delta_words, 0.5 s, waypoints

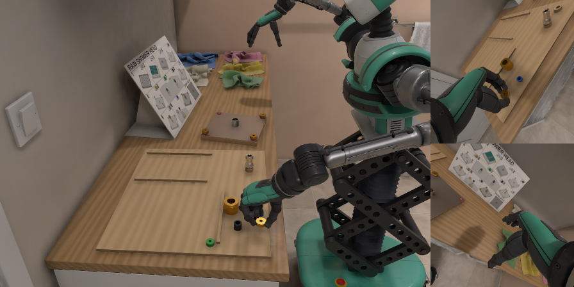R 190 386 1501, 0 100 0, -100 0 10, 96, tips 15 -12 123, 21 106 124, 4 106 125, -13 107 122, -28 104 102. L 89 575 657, 0 100 0, 84 0 -54, 17, tips 16 -30 124, 24 -62 125, 6 -61 125, -10 -41 57, -22 -41 52. Base. Camera 625, -1 49 87, 100 3 0

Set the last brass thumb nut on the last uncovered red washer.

R away 1 L left 12 up 59 away 99 ccw 9 close 15t501485496i499507498m500507497r499498498l500500499 B500500500
